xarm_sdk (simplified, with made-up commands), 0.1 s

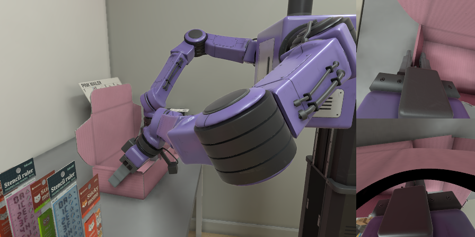R 472 -78 15, 1 0 -100, -9 -100 0, 6. L 516 162 49, 67 -3 -74, -13 -99 -7, 25. Base. Camera 267 735 358, 14 -96 -23, -99 -14 -1
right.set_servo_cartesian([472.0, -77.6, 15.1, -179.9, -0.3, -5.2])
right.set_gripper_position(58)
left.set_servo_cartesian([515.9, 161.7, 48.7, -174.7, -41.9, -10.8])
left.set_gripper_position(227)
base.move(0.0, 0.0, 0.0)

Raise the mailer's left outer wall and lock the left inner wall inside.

right.set_servo_cartesian([474.1, -78.1, 3.9, -179.9, 0.2, -5.1])
right.set_gripper_position(1)
left.set_servo_cartesian([521.2, 166.8, 29.8, -172.6, -40.7, -11.0])
left.set_gripper_position(196)
